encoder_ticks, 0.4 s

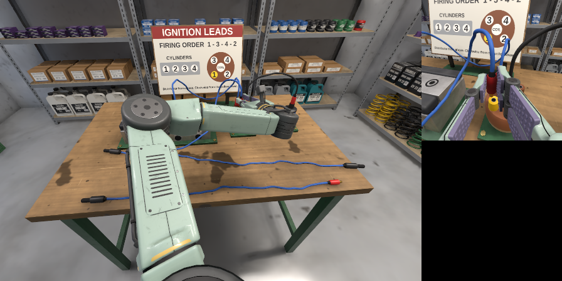R joints -21 106 99 109 154 95 -105, 860 -201 186, 95 22 -21, 22 -97 0, 15. Torso joints 603. Base. Head -6 42. Camera 240 -9 540, 74 -8 -66, -11 -99 0
1807,3252,3174,3291,3798,3130,854,15,603,0,0,2048,1979,2521

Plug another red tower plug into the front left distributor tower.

1805,3255,3179,3286,3801,3123,849,0,602,0,0,2048,1979,2521
